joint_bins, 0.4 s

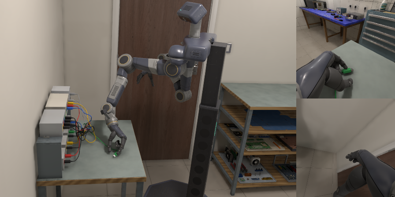R joints 27 5 -3 128 14 -98 -17, 390 -279 134, 0 0 -100, 100 0 0, 96, tips 15 -12 123, 21 106 124, 4 106 125, -13 107 122, -28 104 102. L joints -6 81 136 80 13 43 -5, 288 522 22, 2 64 -76, 100 -4 0, 18, tips 15 -24 125, 16 -70 126, 6 -43 74, -10 -40 66, -22 -39 60. Torso joints 662. Base. Camera -224 1760 834, 26 -90 -36, -95 -30 8

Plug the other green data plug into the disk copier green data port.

128 129 128 128 128 127 129 255 128 128 128 128 128 128 128 128 128 128 128 128 128 128 128 125 125 122 122 138 135 122 46 128 128 128 127 129 127 128 128 128 128 128 128 128 128 128 127 128 128 128
